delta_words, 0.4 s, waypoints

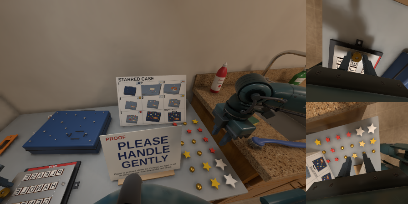R 244 350 230, 0 100 0, 15 0 -99, 35. L -536 490 98, 0 100 1, -19 -1 98, 35. Base. Camera 544, 0 62 78, 100 0 0

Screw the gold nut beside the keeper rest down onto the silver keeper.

R right 0 L up 1 tipnear 1 ccw 54 tipright 1 B500500500
